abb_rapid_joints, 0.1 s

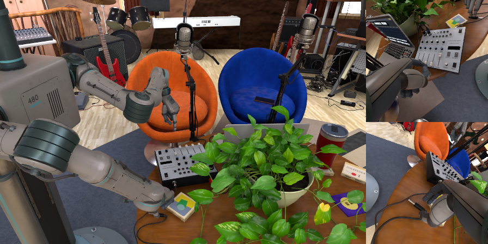R joints 101 6 31 88 23 -20 -108, 448 49 39, 3 0 -100, -11 99 0, 27, tips 15 27 122, 24 68 123, 6 69 123, -8 31 79, -18 32 70. L joints 73 -14 -83 118 -98 126 23, 320 456 149, -30 -3 -95, -94 19 29, 0, tips 32 -78 95, 29 -110 116, 6 -29 74, -8 -26 69, -19 -29 64. Torso joints 718. Camera 718 -512 797, -26 81 -53, 95 31 0
T_ROB_R: MoveAbsJ [101.1,6.1,31.3,88.5,22.9,-20.2,-107.9], vmax, fine, tool0;
T_ROB_R: g_MoveTo 26.8;
T_ROB_R: Set_thumb [15.0,26.7,122.1];
T_ROB_R: Set_index [24.0,68.3,122.7];
T_ROB_R: Set_middle [6.0,68.7,123.1];
T_ROB_R: Set_ring [-8.5,31.0,78.5];
T_ROB_R: Set_little [-18.2,32.0,70.2];
T_ROB_L: MoveAbsJ [72.9,-14.4,-82.8,118.2,-98.1,125.9,22.5], vmax, fine, tool0;
T_ROB_L: g_MoveTo 0.0;
T_ROB_L: Set_thumb [32.5,-78.3,94.7];
T_ROB_L: Set_index [29.2,-110.0,116.0];
T_ROB_L: Set_middle [5.5,-28.5,74.3];
T_ROB_L: Set_ring [-8.1,-26.3,69.1];
T_ROB_L: Set_little [-19.0,-28.7,64.3];
Set_torso [718.0];

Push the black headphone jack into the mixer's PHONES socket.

T_ROB_R: g_MoveTo 26.7;
T_ROB_R: Set_thumb [14.8,26.5,122.1];
T_ROB_R: Set_index [23.3,68.3,123.6];
T_ROB_R: Set_middle [6.0,68.9,123.1];
T_ROB_R: Set_ring [-8.5,30.9,78.3];
T_ROB_R: Set_little [-17.9,32.0,70.4];
T_ROB_L: MoveAbsJ [72.2,-14.2,-81.3,115.9,-96.5,125.0,18.6], vmax, fine, tool0;
T_ROB_L: Set_thumb [32.4,-78.5,94.9];
T_ROB_L: Set_index [29.4,-110.3,115.5];
T_ROB_L: Set_middle [5.5,-28.5,74.2];
T_ROB_L: Set_ring [-8.3,-26.0,68.8];
T_ROB_L: Set_little [-18.6,-28.9,64.3];
